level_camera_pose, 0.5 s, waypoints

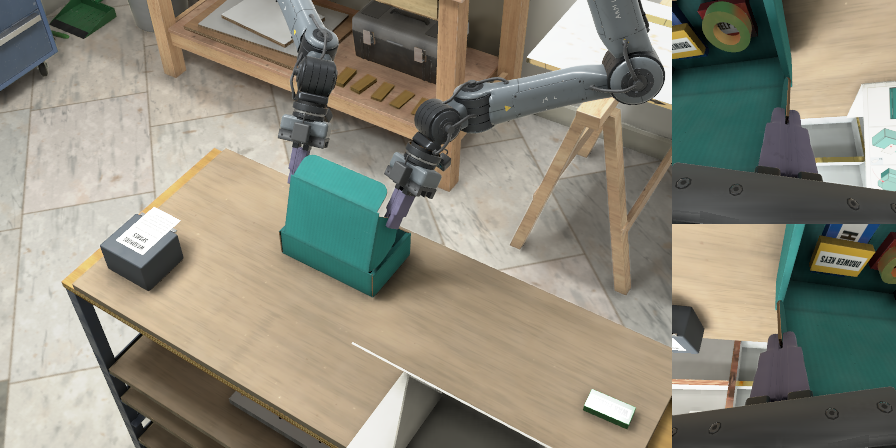R -152 1201 1290, -26 78 -56, 95 11 -27, 2. L 37 1202 1161, -44 79 -44, 60 -11 -79, 2. Base. Camera 1380, -4 72 69, 100 6 0
R462800572474578444595511473002 L509800540456579456560489421002 B500500500

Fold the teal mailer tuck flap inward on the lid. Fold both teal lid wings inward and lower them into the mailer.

R465801571464577448583500444000 L507802542464577448582500443000
